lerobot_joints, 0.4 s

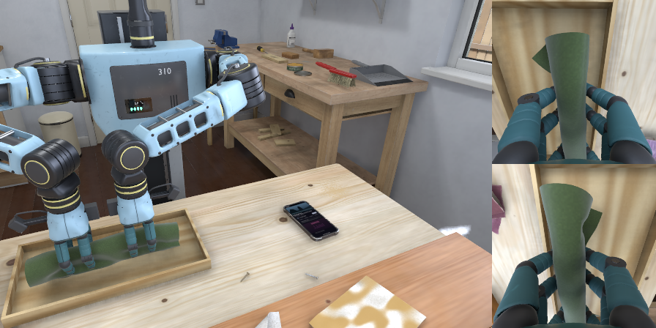R joints 101 58 -111 112 -89 77 55, 439 -234 68, -1 1 -100, -100 2 1, 12, tips 19 -18 131, 19 11 131, -19 13 132, -19 -14 132. L joints 95 -9 -106 68 -79 77 74, 441 -114 68, -1 1 -100, 100 -2 -1, 11, tips 18 13 131, 19 -14 131, -19 -14 131, -19 15 131. Torso joints 600. Base. Camera 1042 -148 561, -80 37 -47, 41 91 1
{"right_j1.pos": 100.6, "right_j2.pos": 57.7, "right_j3.pos": -110.8, "right_j4.pos": 112.2, "right_j5.pos": -88.9, "right_j6.pos": 76.9, "right_j7.pos": 54.7, "right_grip.pos": 11, "right_thumb_x.pos": 18.6, "right_thumb_y.pos": -17.8, "right_thumb_z.pos": 130.8, "right_index_x.pos": 18.6, "right_index_y.pos": 10.5, "right_index_z.pos": 131.4, "right_middle_x.pos": -18.6, "right_middle_y.pos": 12.8, "right_middle_z.pos": 131.5, "right_ring_x.pos": -18.6, "right_ring_y.pos": -14.3, "right_ring_z.pos": 131.9, "left_j1.pos": 95.2, "left_j2.pos": -8.8, "left_j3.pos": -105.6, "left_j4.pos": 68.2, "left_j5.pos": -78.7, "left_j6.pos": 77.1, "left_j7.pos": 73.6, "left_grip.pos": 10, "left_thumb_x.pos": 18.4, "left_thumb_y.pos": 13.2, "left_thumb_z.pos": 131.1, "left_index_x.pos": 18.6, "left_index_y.pos": -14.5, "left_index_z.pos": 131.2, "left_middle_x.pos": -18.6, "left_middle_y.pos": -13.6, "left_middle_z.pos": 130.6, "left_ring_x.pos": -18.6, "left_ring_y.pos": 15.4, "left_ring_z.pos": 131.5, "t1.pos": 599.7, "forward.pos": 0.0, "left.pos": 0.0, "turn_left.pos": 0.0}

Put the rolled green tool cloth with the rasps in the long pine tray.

{"right_j1.pos": 99.0, "right_j2.pos": 60.0, "right_j3.pos": -115.2, "right_j4.pos": 117.9, "right_j5.pos": -94.4, "right_j6.pos": 72.6, "right_j7.pos": 58.9, "right_grip.pos": 9, "right_thumb_x.pos": 18.6, "right_thumb_y.pos": -17.7, "right_thumb_z.pos": 130.7, "right_index_x.pos": 18.6, "right_index_y.pos": 8.5, "right_index_z.pos": 130.9, "right_middle_x.pos": -18.6, "right_middle_y.pos": 10.8, "right_middle_z.pos": 130.5, "right_ring_x.pos": -18.6, "right_ring_y.pos": -10.1, "right_ring_z.pos": 130.8, "left_j1.pos": 93.2, "left_j2.pos": -8.0, "left_j3.pos": -108.4, "left_j4.pos": 74.7, "left_j5.pos": -81.8, "left_j6.pos": 72.6, "left_j7.pos": 79.6, "left_grip.pos": 9, "left_thumb_x.pos": 18.4, "left_thumb_y.pos": 13.9, "left_thumb_z.pos": 131.1, "left_index_x.pos": 18.6, "left_index_y.pos": -12.3, "left_index_z.pos": 130.3, "left_middle_x.pos": -18.6, "left_middle_y.pos": -12.6, "left_middle_z.pos": 130.6, "left_ring_x.pos": -18.6, "left_ring_y.pos": 12.7, "left_ring_z.pos": 130.1, "t1.pos": 600.1, "forward.pos": 0.1, "left.pos": -0.2, "turn_left.pos": 0.0}
